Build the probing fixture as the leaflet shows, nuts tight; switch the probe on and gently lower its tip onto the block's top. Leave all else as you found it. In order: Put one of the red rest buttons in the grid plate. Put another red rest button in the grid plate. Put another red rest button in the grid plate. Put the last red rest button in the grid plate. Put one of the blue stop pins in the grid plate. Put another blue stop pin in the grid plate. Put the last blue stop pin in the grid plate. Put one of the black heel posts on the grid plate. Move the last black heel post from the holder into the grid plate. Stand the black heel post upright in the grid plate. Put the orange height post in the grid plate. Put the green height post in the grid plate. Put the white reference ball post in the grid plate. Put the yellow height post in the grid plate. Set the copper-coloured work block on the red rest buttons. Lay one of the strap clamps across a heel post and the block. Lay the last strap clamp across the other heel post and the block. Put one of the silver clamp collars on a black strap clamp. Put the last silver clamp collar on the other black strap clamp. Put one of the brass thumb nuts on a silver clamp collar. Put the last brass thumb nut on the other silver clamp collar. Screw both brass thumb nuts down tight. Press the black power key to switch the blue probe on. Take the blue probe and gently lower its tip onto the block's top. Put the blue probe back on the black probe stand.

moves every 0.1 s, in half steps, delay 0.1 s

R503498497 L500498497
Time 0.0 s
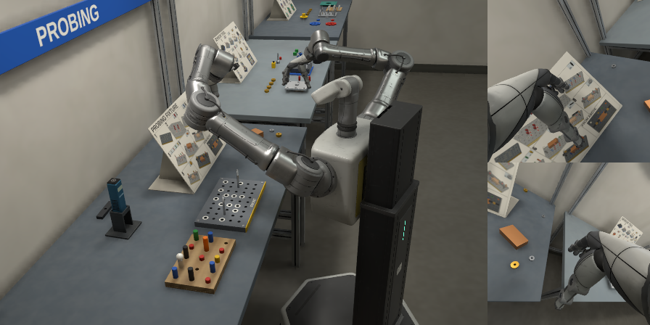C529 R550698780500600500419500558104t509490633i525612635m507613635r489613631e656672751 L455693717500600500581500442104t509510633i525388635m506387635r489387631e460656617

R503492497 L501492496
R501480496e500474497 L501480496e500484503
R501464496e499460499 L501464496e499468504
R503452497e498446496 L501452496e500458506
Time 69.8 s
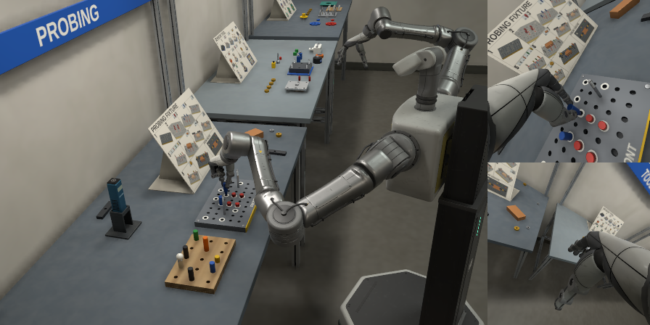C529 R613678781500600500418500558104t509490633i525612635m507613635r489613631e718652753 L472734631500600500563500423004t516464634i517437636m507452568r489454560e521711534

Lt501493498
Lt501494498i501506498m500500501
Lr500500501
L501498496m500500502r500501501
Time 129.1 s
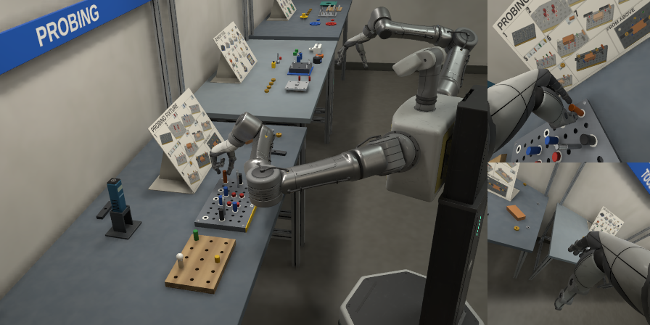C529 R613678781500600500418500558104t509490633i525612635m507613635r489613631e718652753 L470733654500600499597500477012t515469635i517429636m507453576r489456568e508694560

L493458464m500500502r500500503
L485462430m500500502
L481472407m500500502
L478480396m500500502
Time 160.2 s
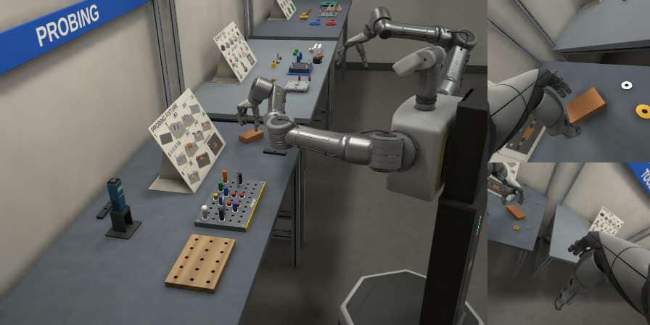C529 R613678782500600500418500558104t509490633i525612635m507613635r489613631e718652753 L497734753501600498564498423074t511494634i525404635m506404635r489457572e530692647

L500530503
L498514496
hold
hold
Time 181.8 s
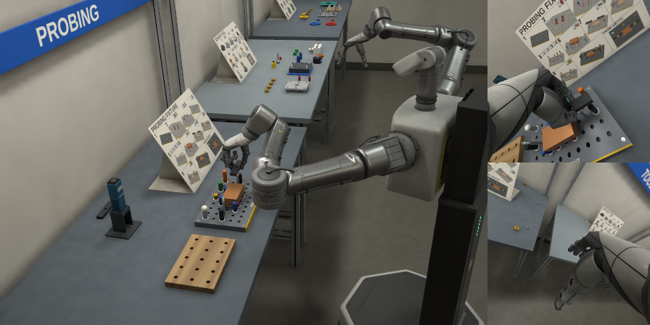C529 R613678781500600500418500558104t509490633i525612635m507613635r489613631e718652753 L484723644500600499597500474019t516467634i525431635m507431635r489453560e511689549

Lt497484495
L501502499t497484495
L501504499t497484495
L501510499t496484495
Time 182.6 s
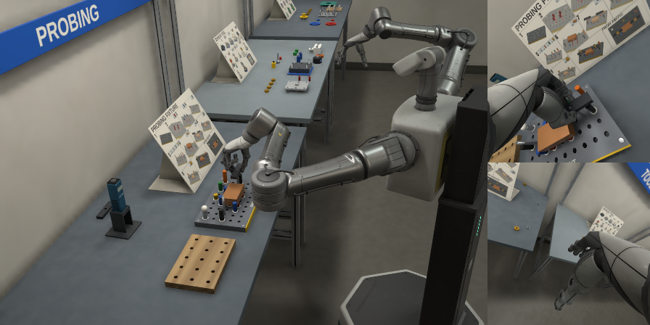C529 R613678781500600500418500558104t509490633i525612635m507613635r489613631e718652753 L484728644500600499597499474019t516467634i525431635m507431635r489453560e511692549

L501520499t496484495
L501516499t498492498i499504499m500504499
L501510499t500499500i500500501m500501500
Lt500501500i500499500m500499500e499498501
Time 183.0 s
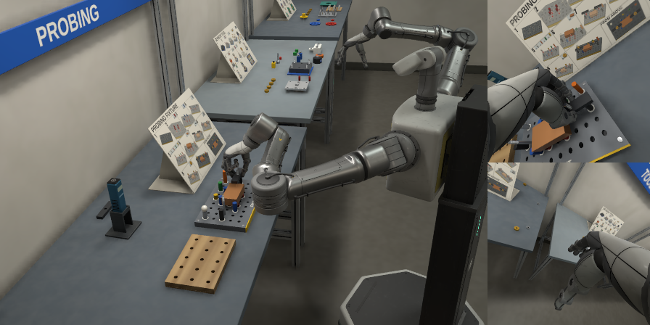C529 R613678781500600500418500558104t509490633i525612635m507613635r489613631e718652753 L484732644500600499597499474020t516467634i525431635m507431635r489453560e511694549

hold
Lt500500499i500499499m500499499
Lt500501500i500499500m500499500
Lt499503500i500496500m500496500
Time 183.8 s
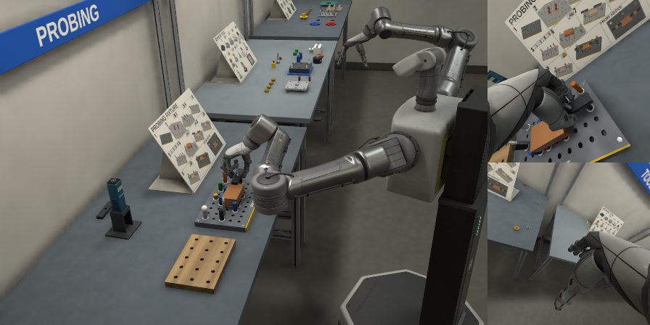C529 R613678781500600500418500558104t509490633i525612635m507613635r489613631e718652753 L484732644500600499597500474031t515473634i525426635m507426635r489454562e511693548

L500488497t499503500i500496500m500497500r500501506
L501468496m500497501r500501505
L499456477r500502504
L492454447501498501500r500501503
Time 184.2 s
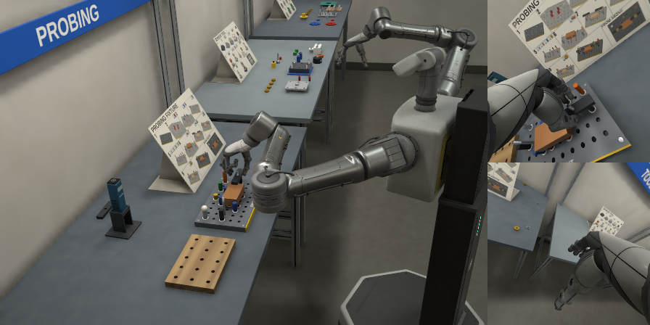C529 R613678781500600500418500558104t509490633i525612635m507613635r489613631e718652753 L483727642500600499597500474037t514475634i525423635m507423635r489456569e512690547

L488458418501496499500
L484466402501496499500r500500501
L482474395500496500500e557442411
L480480391500494500500e566436412
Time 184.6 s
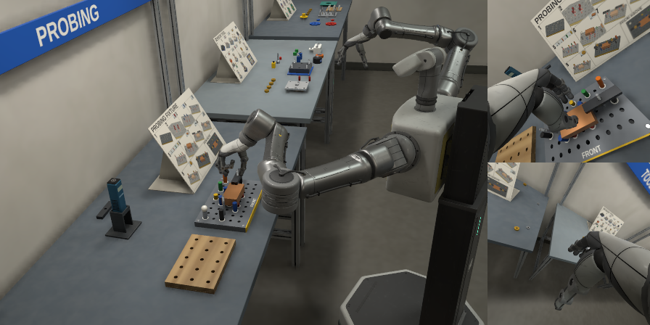C529 R613677781500600500418500558104t509490633i525612635m507613635r489613631e718652753 L480720622500600500597500477037t514476634i525422635m507423636r489456571e522679528

L481482393500494500500e573430420
L481486393500496500500
L482488392500494500500
L483492390
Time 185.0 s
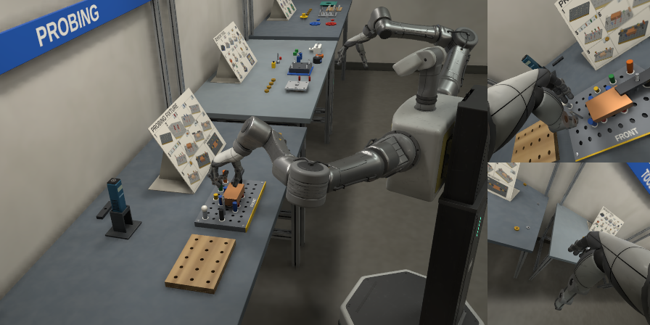C529 R613678781500600500418500558104t509490633i525612635m507613635r489613631e718652753 L475717599500600500598500481037t514476634i525422635m507423636r489456571e539662512

L482496395500496500500
L483500403500494500500
L488506421
L492512444499498501500
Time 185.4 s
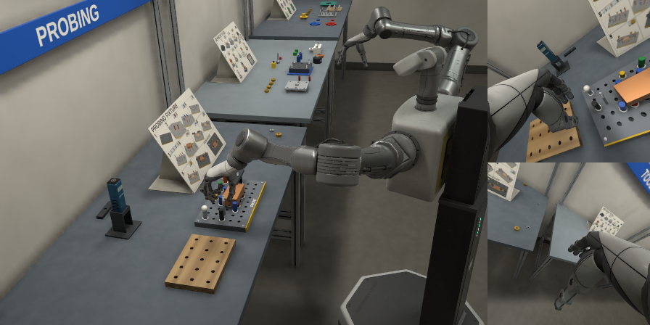C529 R613677781500600500418500558104t509490633i525612635m507613635r489613631e718652753 L472717578500600500599500484037t514476634i525422635m507423636r489456571e554647508

L496512466
hold
hold
hold
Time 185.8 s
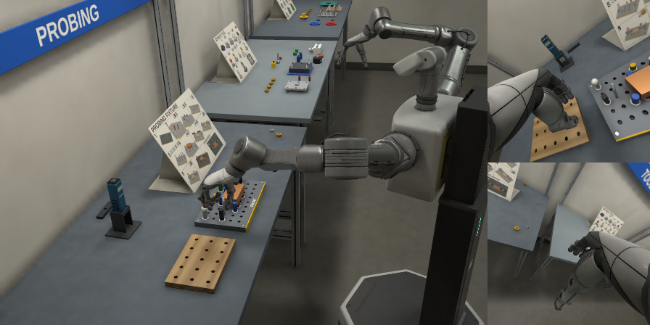C529 R613678781500600500418500558104t509490633i525612635m507613635r489613631e718652753 L471719574500600499599500485037t514476634i525422635m507423636r489456571e556645507

hold
hold
B506500500
B517499499
B529499499
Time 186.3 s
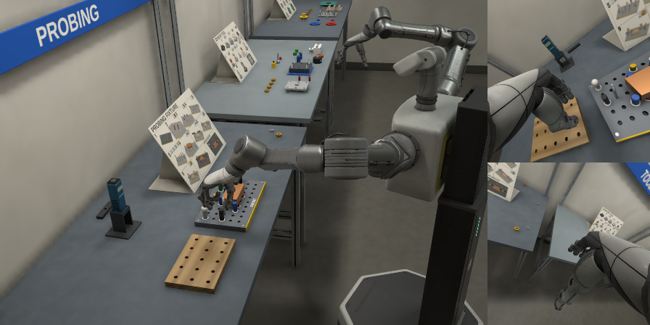C529 R611677782500600500418500558104t509490633i525612635m507613635r489613631e716651755 L469718575499600500599501484037t514476634i525422635m507423636r489456571e553645510

B539499499
B547498499
B553498499
B555498499
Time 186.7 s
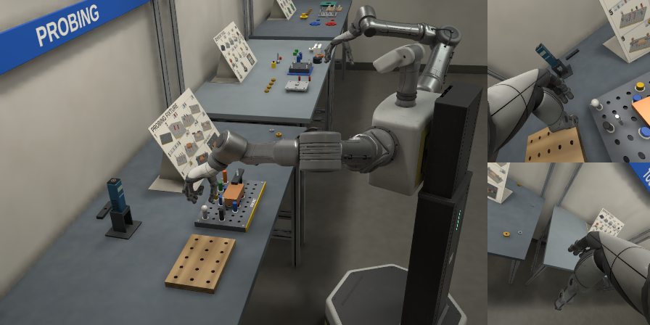C529 R595678795500600500418500558104t509490633i525612635m507613635r489613631e700651766 L452719589500600499599500484037t514476634i525422635m507423636r489456571e537645522

B556498498
B554498498
B549498499
B541499499
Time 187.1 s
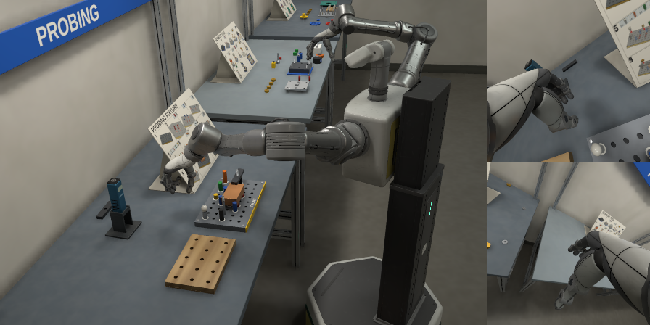C529 R577678810500600500419501558104t509490633i525612635m507613635r489613631e683652781 L433719604500600499599500484037t514476634i525422635m507423636r489456571e518645537

B532499499
B521499500
hold
hold
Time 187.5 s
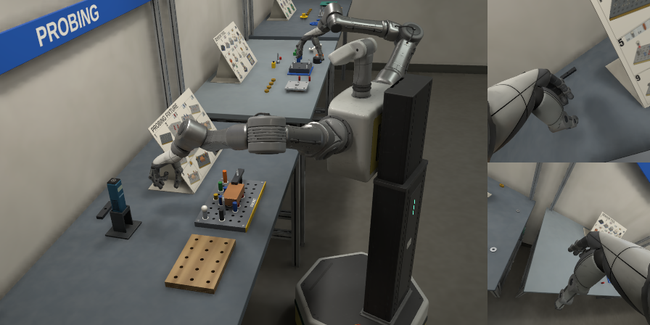C529 R569678816500600500419501558104t509490633i525612635m507613635r489613631e675653787 L425719610500600499599500484037t514476634i525422635m507423636r489456571e511645543

hold
hold
hold
hold
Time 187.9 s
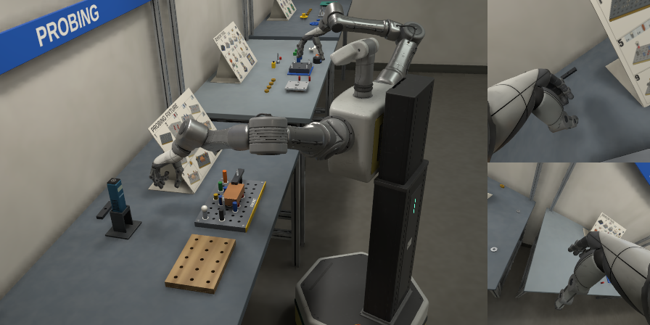C529 R570678816500600500419500558104t509490633i525612635m507613635r489613631e675652786 L426719610500600499599500484037t514476634i525422635m507423636r489456571e511645543

hold
hold
hold
hold
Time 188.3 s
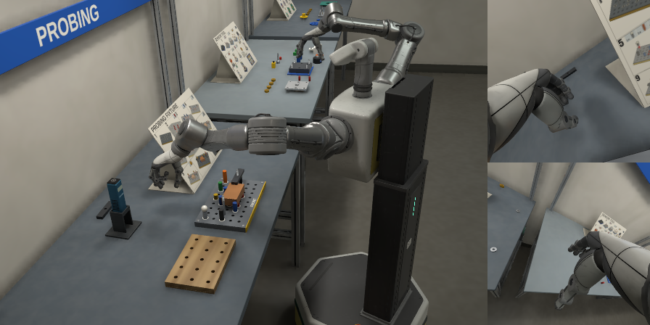C529 R570677816500600500419500558104t509490633i525612635m507613635r489613631e675652786 L426719610500600499599500484037t514476634i525422635m507423636r489456571e511645543

L483500504
L464502510
L443506516
L426506519
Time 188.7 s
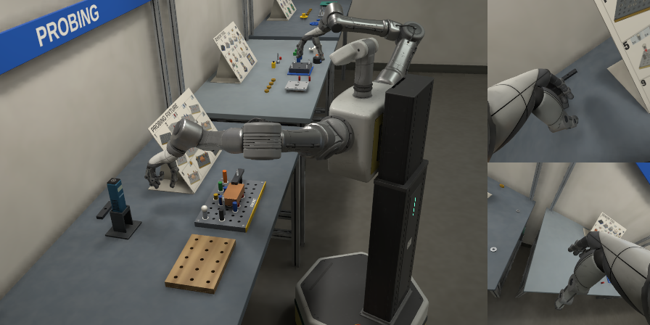C529 R570678816500600500419500558104t509490633i525612635m507613635r489613631e675652786 L420719611500600499599500484037t514476634i525422635m507423636r489456571e507649543

L415510520
L408512522
L403516523
L405518522
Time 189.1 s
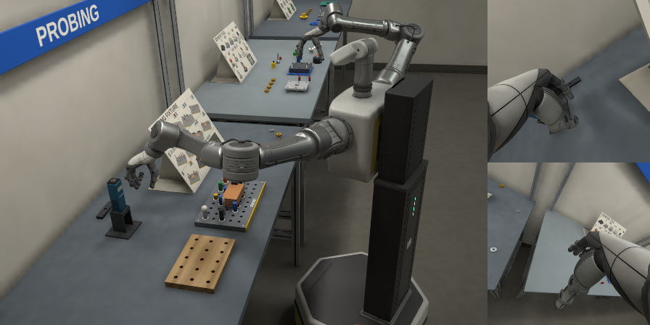C529 R570677816500600500419500558104t509490633i525612635m507613635r489613631e675652786 L398723617501600500599499483037t514476634i525422635m507423636r489456571e488671551

L406522520
L406526517
L407532516e446554575
L411538514500498503500e449546580
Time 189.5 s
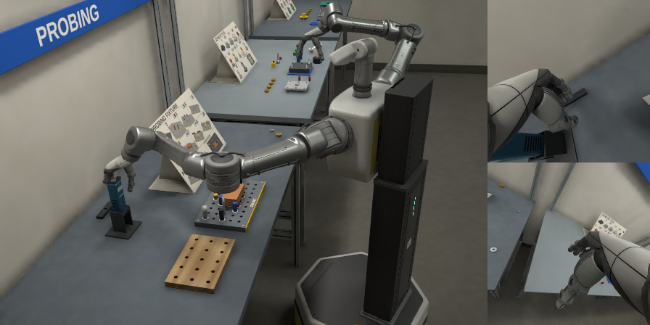C529 R570677816500600500419500558104t509490633i525612635m507613635r489613631e675652787 L377729621502600500599498483037t514476634i525422635m507423636r489456571e475684565

L423544508e460540574
L439548504
L462542500
L481532497
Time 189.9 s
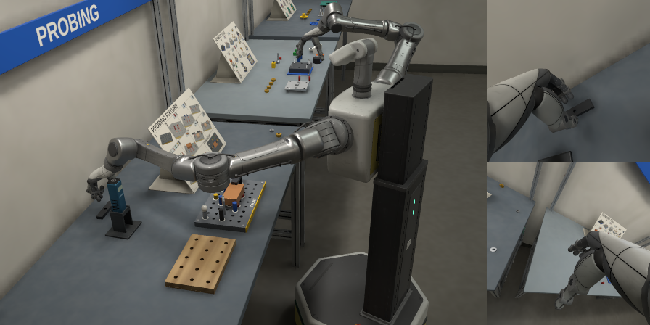C529 R570678816500600500419500558104t509490633i525612635m507613635r489613631e675652787 L363740623502600500599498484037t514476634i525422635m507423636r489456571e468692579

L494516495
hold
L501498499500500503500
hold
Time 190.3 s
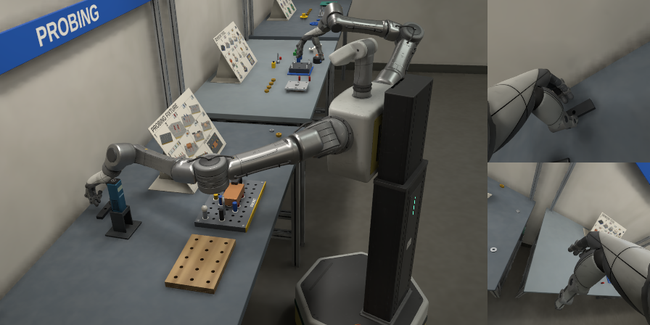C529 R570677816500600500419500558104t509490633i525612635m507613635r489613631e675652786 L362742622500600500599500484037t514476634i525422635m507423636r489456571e468693580

hold
hold
L504508498
L504518498
L503522500
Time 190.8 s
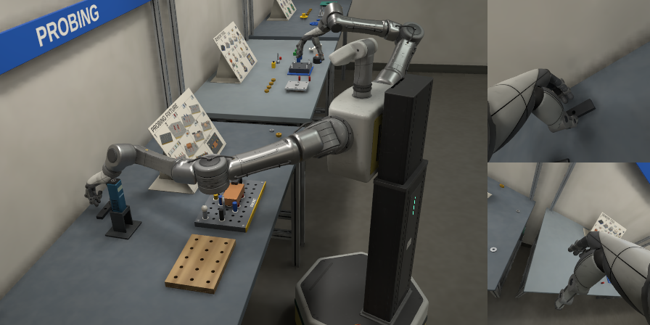C529 R570678816500600500419500558104t509490633i525612635m507613635r489613631e675652786 L362744622500600500599500484037t514476634i525422635m507423636r489456571e468694579

L501522499m500503500
L501516499t501496501i500504501m500506500
L503506500t501493501i500507501m500509500
Lt502490500i500510500m500506499
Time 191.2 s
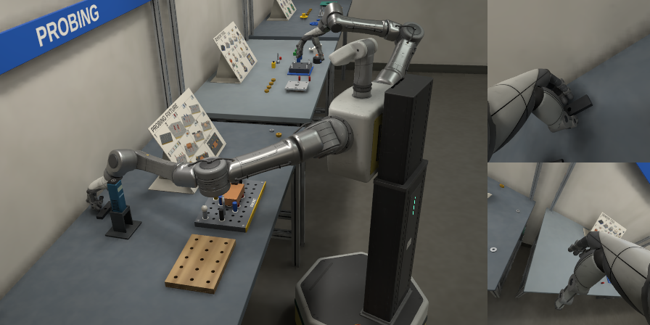C529 R570677816500600500419500558104t509490633i525612635m507613635r489613631e675652786 L362748622500600500599500484033t514474634i526424636m507427636r489456571e468696579

Lt501495500i500507500m500506500
Lt500500499i500507500m500505500
Lt500494498i500503499m500504498r500500499
Lt501486496i499505498m500506497r500500497
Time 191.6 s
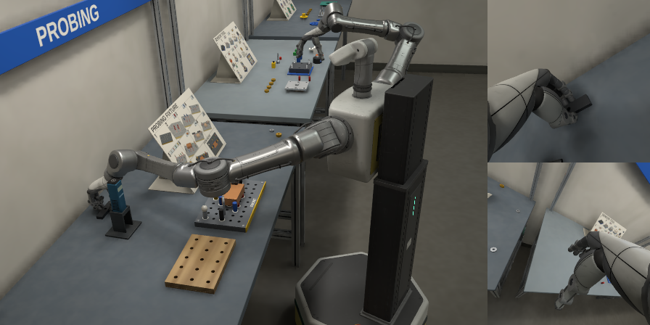C529 R570678816500600500419500558104t509490633i525612635m507613635r489613631e675652786 L362748622500600500599500484021t515471634i526434636m507433636r489456571e468696579

Lt502478494i499506497m499508496
Lt502480494i499507497r500500497
Lt502480494i499508497m499510496r500500497
L500496500t501481494i499509497r500500497
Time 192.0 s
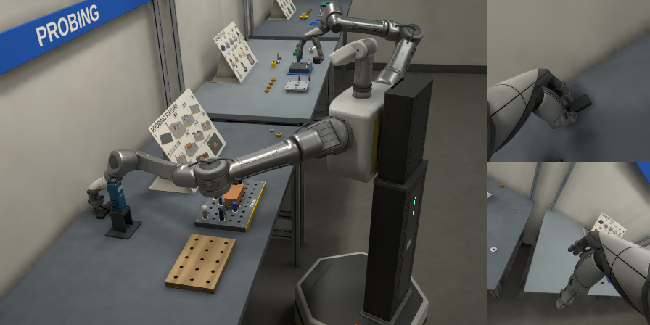C529 R570677816500600500419500558104t509490633i525612635m507613635r489613631e675652786 L362748622500600500599500484019t516468634i526433635m506432635r489456568e468696579

L503484500t501481494r500500497
L504468501t501481494r500499497
L511446502t501481494m500510496r500499497
L523430502500504500500t501481494r500499497
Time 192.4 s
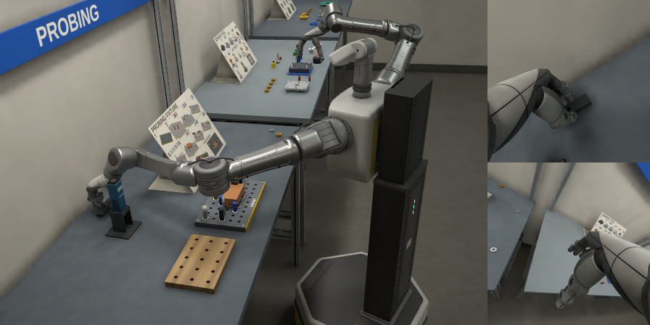C529 R570677816500600500419500558104t509490633i525612635m507613635r489613631e675652786 L363742622500600500599500484019t516468634i526433635m506432635r489455563e468694578

L545426501500508500500t501481494
L568430499500508500500t501481494r500499498
L585440496501510499500t501481494
L594452491501512499500t501481494r500498499e545448430
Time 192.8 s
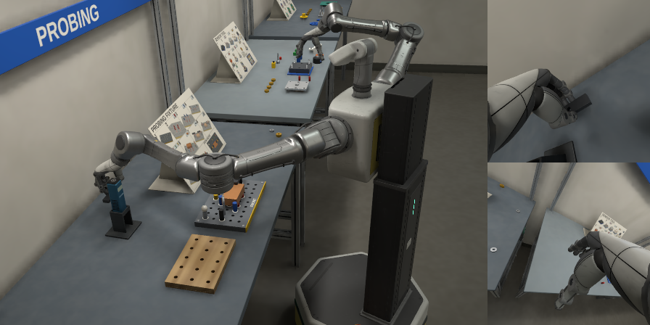C529 R570677816500600500419500558104t509490633i525612635m507613635r489613631e675652786 L376728622499600500598501478019t516468634i526433635m507432635r489454561e475685565

L598464484501512499500t501481494e552442431
L599470477500510497500t501481495e559436435
L599476471500510497500t501481495e567428442
L597474464501510499500t501481494
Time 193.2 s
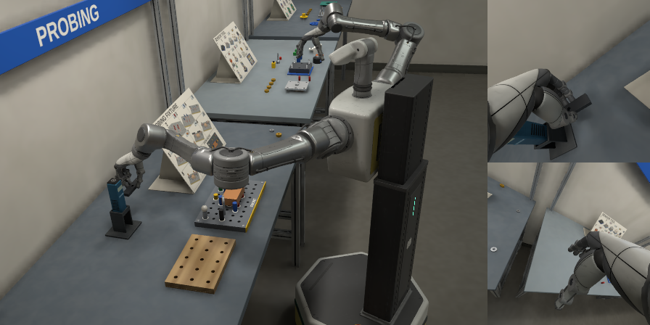C529 R570677816500600500419500558104t509490633i525612635m507613635r489613631e675652786 L397722618499600499595501470019t516468634i526433635m507432635r489453560e489670550

L594480456501508496500t501481494
L589482446501508496500t501481494
L582486434500508497500t501481494
L571488424501508499500t501481494
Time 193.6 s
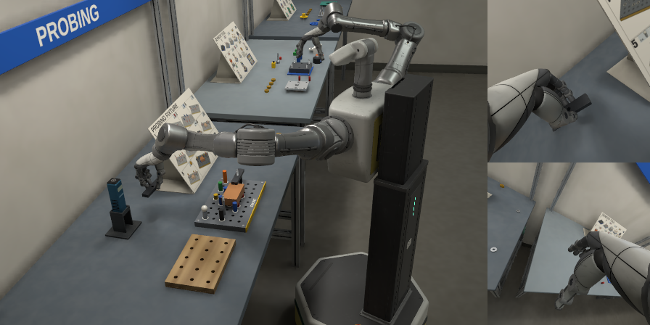C529 R570677815500600500419500558104t509490633i525612635m507613635r489613631e675652786 L416719606499600499593501465019t516468634i526433635m507432635r489453560e508647543

L555492415501506499500t501481494
L539494406t501481494
L521496406500502497500t501481494
L507496415t501481494
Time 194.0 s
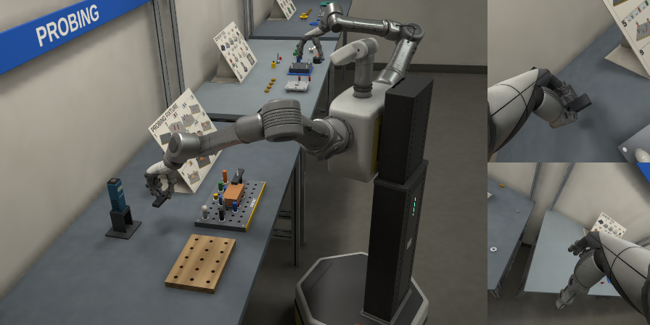C529 R570678816500600500419500558104t509490633i525612635m507613635r489613631e675652786 L425718587500600500592501461019t516468634i526433635m507432635r489453560e523634543

L500496435t501481494
L498496455t501481494
L499496477t501481494
L501496493t501481494
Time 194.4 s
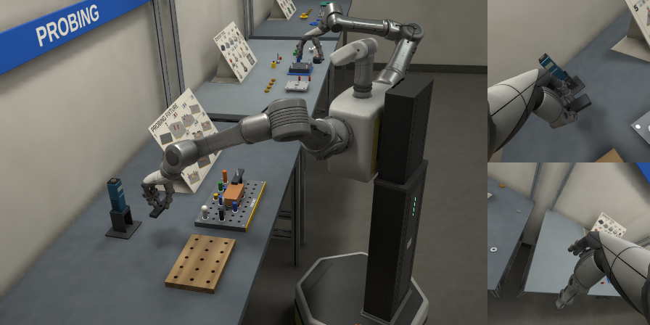C529 R570677815500600500419500558104t509490633i525612635m507613635r489613631e675652786 L424718577500600501592500461019t516468634i526433635m507432635r489453560e525634542

Lt501481494
Lt501481494
Lt501481494
Lt501481494 B500495501
Lt501481494 B499485503
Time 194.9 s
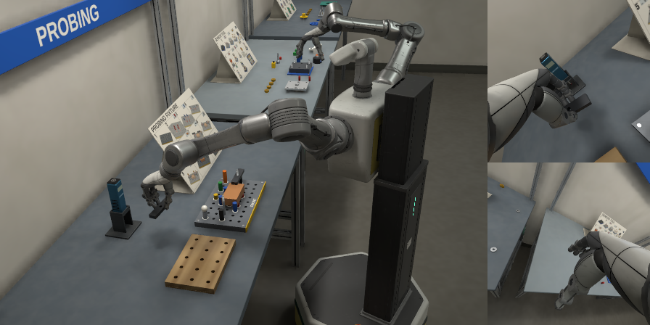C529 R570677816500600500419500558104t509490633i525612635m507613635r489613631e675652787 L425718576501600500592500461019t516468634i526433635m507432635r489453560e526634543

Lt501481494 B498475506
Lt501481494 B498465508
Lt501481494 B498456510
Lt501481494 B497449512
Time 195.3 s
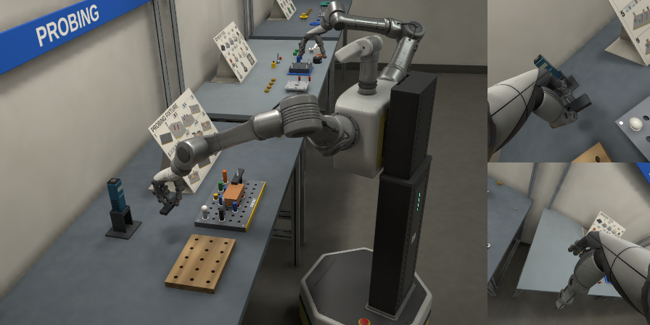C529 R575677826500600500417500556104t509490633i525612635m507613635r489613631e681652800 L436718584500600500593500464019t516468634i526433635m507432635r489453560e538634552

Lt501481494 B496443513
Lt501481494 B496438514
Lt501481494 B497435515
Lt501481494 B497434515
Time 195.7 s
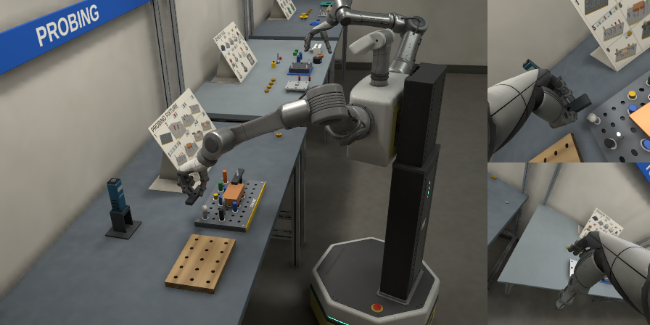C529 R585677846500600500415500553104t509490633i525612635m507613635r489613631e692652824 L456718597500600500595500468019t516468634i526433635m507432635r489453560e559634570

Lt501481494 B496434515
Lt501481494 B496436514
Lt501481494 B497439514
Lt501481494 B497444513
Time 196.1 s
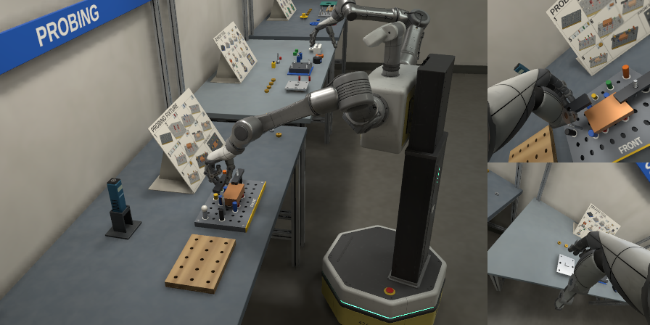C529 R594677867500600500413500549104t509490633i525612635m507613635r489613631e701652850 L476717613500600500596500472019t516468634i526433635m507432635r489453560e580634590

Lt501481494 B497452511
L498500496500502500500t501481494 B498459509
L500500494t501481494 B498468507
Lt501481494 B499478505
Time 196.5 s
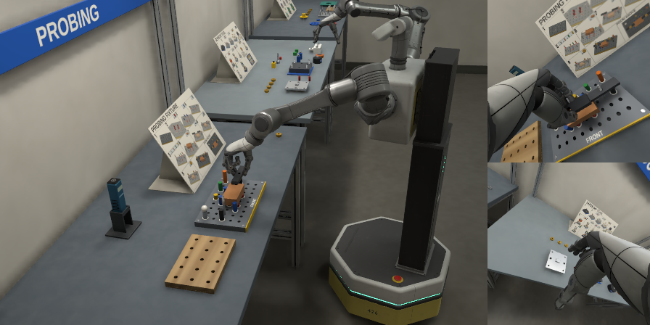C529 R599678881500600500411500546104t509490633i525612635m507613635r489613631e707652867 L489717624500600500597500474019t516468634i526433635m507432635r489453560e593634604

Lt501481494 B499489503
Lt501481494
Lt501481494
Lt501481494i498508498
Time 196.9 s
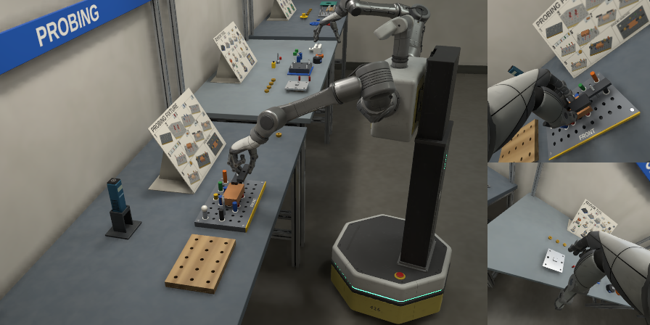C529 R599677883500600500411500546104t509490633i525612635m507613635r489613631e708652869 L490718625500600500597500474019t516468634i526433635m507432635r489453560e595634606

Lt501481494
Lt501481494
Lt501481494
Lt501481494i499509497
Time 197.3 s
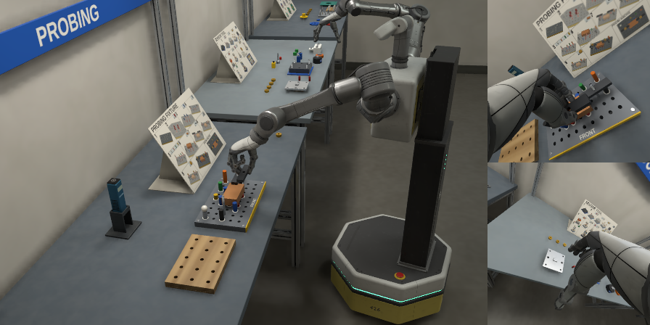C529 R600678883500600500411500546104t509490633i525612635m507613635r489613631e708652869 L490718625500600500597500474019t516468634i525433635m507432635r489453560e595634606

Lt500481494
Lt500481494
Lt500481494
L498492496t500481494
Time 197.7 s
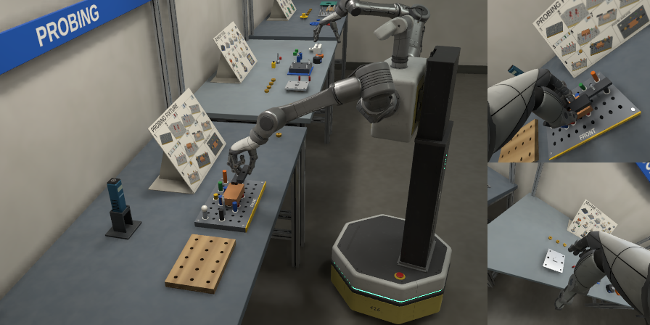C529 R599677883500600500411500546104t509490633i525612635m507613635r489613631e708652869 L490718625500600500597500474019t516468634i526433635m507432635r489453560e595634606

L491482486t500481494
L480480471t500481494
L468484452t500481494
L456494438t500481494
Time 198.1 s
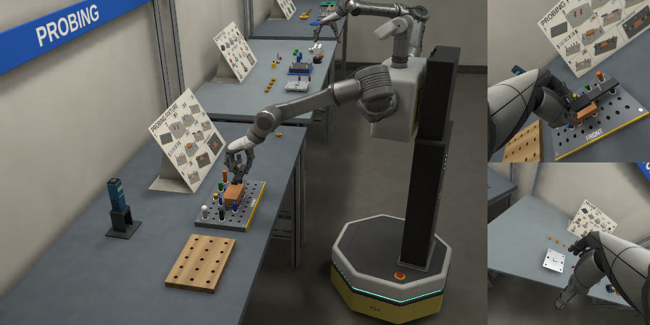C529 R600678883500600500411500546104t509490633i525612635m507613635r489613631e708652869 L486715619500600500597500474019t516468634i526433635m507432635r489453560e593638604

L448502429t500481494
L449510432t500481494
L457516440t500481494
L471522458t500481494
